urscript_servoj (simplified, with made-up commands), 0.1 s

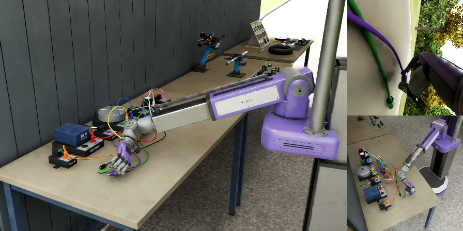R joints -14 71 226 68 -71 -163, 715 360 22, 51 60 -61, -72 69 8, 0, tips 18 35 104, 19 59 104, 7 33 75, -8 29 69, -16 31 60. Torso joints 693. Base. Camera 87 1556 805, 27 -89 -37, -95 -30 1
servoj([-0.2524, 1.2476, 0.226, 1.1872, -1.2334, -2.8500])
rq_move(255)
set_thumb([0.018, 0.035, 0.104])
set_index([0.019, 0.059, 0.104])
set_middle([0.007, 0.033, 0.075])
set_ring([-0.008, 0.029, 0.069])
set_little([-0.016, 0.031, 0.060])
set_torso([0.693])
set_base([0.000, 0.000, 0.0000])

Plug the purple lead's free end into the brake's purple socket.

servoj([-0.2609, 1.2372, 0.231, 1.1802, -1.2414, -2.8698])
set_thumb([0.018, 0.038, 0.102])
set_index([0.020, 0.056, 0.102])
set_ring([-0.008, 0.028, 0.068])
set_little([-0.016, 0.031, 0.061])
